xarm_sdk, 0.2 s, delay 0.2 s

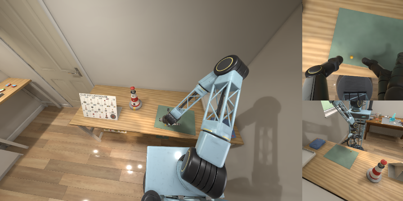R 511 59 145, 40 -3 -92, -4 -100 1, 56, tips 0 -41 176, 30 124 157, 0 38 178, -30 122 159. Camera 16 206 1085, 63 2 -78, 3 -100 0
arm.set_servo_cartesian([510.7, 58.8, 144.8, 179.4, -23.7, -2.2])
arm.set_gripper_position(310)
arm.move_thumb(0.0, -40.8, 175.9)
arm.move_index(30.3, 124.4, 157.3)
arm.move_middle(0.0, 38.0, 177.6)
arm.move_ring(-30.3, 122.4, 159.1)

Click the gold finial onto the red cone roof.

arm.set_servo_cartesian([509.9, 60.7, 105.1, 179.4, -23.7, -2.2])
arm.set_gripper_position(241)
arm.move_thumb(0.0, -35.2, 176.0)
arm.move_index(30.3, 124.5, 157.6)
arm.move_middle(0.0, 32.7, 177.9)
arm.move_ring(-30.3, 124.4, 157.1)
